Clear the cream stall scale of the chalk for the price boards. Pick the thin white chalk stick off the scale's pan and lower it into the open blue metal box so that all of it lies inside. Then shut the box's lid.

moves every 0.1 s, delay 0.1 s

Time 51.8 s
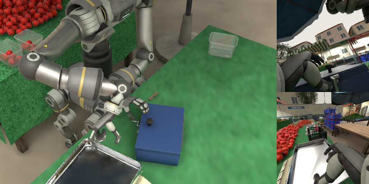C544 R470722417523573435406500467040t512503597i512576598m505537562r492534555l482532550e408673463 L498754481556545430440580504061t513497604i518424605m503424605r490423602l477422591e507749577

L493463521t499500500
L498459523e500507514
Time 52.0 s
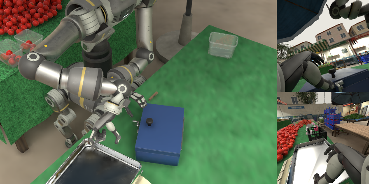C544 R470722417523573435406500467040t512503597i512576598m505537562r492534555l482532550e408673463 L495748485556545430440580504061t514497605i518424605m503424605r490423602l477422591e507750578

L502458523
L504459522
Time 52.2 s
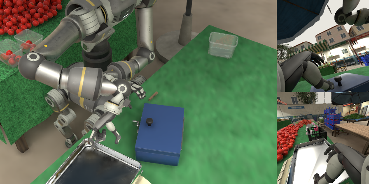C544 R470722417523573435406500467040t512503597i512576598m505537562r492534555l482532550e408673463 L495741488555545430440580505061t514498605i518424605m503424605r490423602l477422591e507751581

L505464519
L504471515
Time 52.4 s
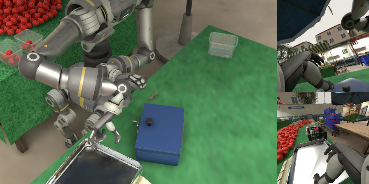C544 R470722417523573435406500467040t512503597i512576598m505537562r492534555l482532550e408673463 L496730494555545430440580505061t513498605i518424605m503424605r490423602l477422591e508752583

L503479511
L502488506
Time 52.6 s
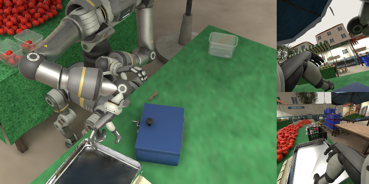C544 R470722417523573435406500467040t512503597i512576598m505537562r492534555l482532550e408673463 L496725497555545430440580504061t513498605i518424605m503424605r490423602l477422591e509752584

hold
L500500500
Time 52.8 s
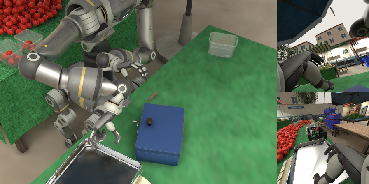C544 R470722417523573435406500467040t512503597i512576598m505537562r492534555l482532550e408673463 L497721499556545430440580504061t513498605i518424605m503424605r490423602l477422591e509752584

hold
hold
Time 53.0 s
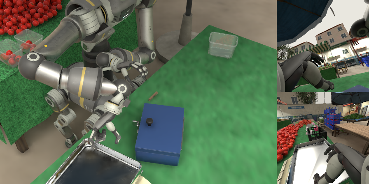C544 R470722417523573435406500467040t512503597i512576598m505537562r492534555l482532550e408673463 L497721499556545430440580504061t513498605i518424605m503424605r490423602l477422591e509752584

hold
hold
